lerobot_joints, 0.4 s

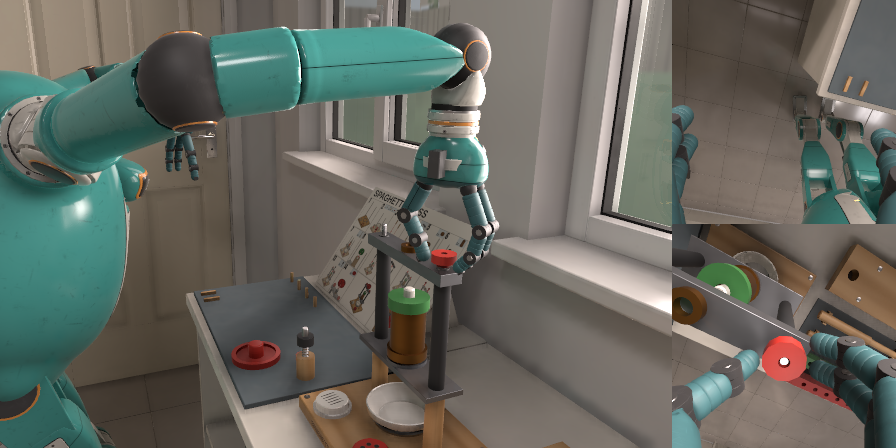R joints 66 104 -54 73 -75 95 -120, 380 -628 306, -1 0 -100, 34 -94 -1, 37, tips 0 -27 145, 12 27 146, -12 27 147. L joints 86 80 -56 127 -75 95 -22, 358 234 288, 0 0 -100, 0 -100 0, 126, tips 0 75 145, 12 -74 147, -12 -74 147. Torso joints 473. Base. Camera -101 -1084 521, 55 79 -27, 82 -57 1
{"right_j1.pos": 66.3, "right_j2.pos": 104.3, "right_j3.pos": -54.4, "right_j4.pos": 73.1, "right_j5.pos": -75.3, "right_j6.pos": 94.8, "right_j7.pos": -120.4, "right_grip.pos": 29, "right_thumb_x.pos": 0.0, "right_thumb_y.pos": -27.2, "right_thumb_z.pos": 145.1, "right_index_x.pos": 11.5, "right_index_y.pos": 27.0, "right_index_z.pos": 146.4, "right_middle_x.pos": -11.5, "right_middle_y.pos": 26.6, "right_middle_z.pos": 147.0, "left_j1.pos": 86.5, "left_j2.pos": 80.1, "left_j3.pos": -55.9, "left_j4.pos": 126.7, "left_j5.pos": -75.3, "left_j6.pos": 95.2, "left_j7.pos": -21.7, "left_grip.pos": 100, "left_thumb_x.pos": 0.0, "left_thumb_y.pos": 75.1, "left_thumb_z.pos": 145.4, "left_index_x.pos": 11.5, "left_index_y.pos": -74.1, "left_index_z.pos": 146.5, "left_middle_x.pos": -11.5, "left_middle_y.pos": -74.1, "left_middle_z.pos": 146.5, "t1.pos": 472.5, "forward.pos": 0.0, "left.pos": 0.0, "turn_left.pos": 0.0}

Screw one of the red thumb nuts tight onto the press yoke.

{"right_j1.pos": 64.1, "right_j2.pos": 104.6, "right_j3.pos": -52.4, "right_j4.pos": 73.5, "right_j5.pos": -75.1, "right_j6.pos": 94.5, "right_j7.pos": -164.2, "right_grip.pos": 29, "right_thumb_x.pos": 0.0, "right_thumb_y.pos": -26.9, "right_thumb_z.pos": 145.0, "right_index_x.pos": 11.5, "right_index_y.pos": 26.9, "right_index_z.pos": 146.4, "right_middle_x.pos": -11.5, "right_middle_y.pos": 26.4, "right_middle_z.pos": 146.9, "left_j1.pos": 86.5, "left_j2.pos": 80.1, "left_j3.pos": -56.0, "left_j4.pos": 126.7, "left_j5.pos": -75.3, "left_j6.pos": 95.2, "left_j7.pos": -21.7, "left_grip.pos": 100, "left_thumb_x.pos": 0.0, "left_thumb_y.pos": 75.1, "left_thumb_z.pos": 145.4, "left_index_x.pos": 11.5, "left_index_y.pos": -74.1, "left_index_z.pos": 146.5, "left_middle_x.pos": -11.5, "left_middle_y.pos": -74.1, "left_middle_z.pos": 146.5, "t1.pos": 472.5, "forward.pos": 0.0, "left.pos": -0.1, "turn_left.pos": 0.0}
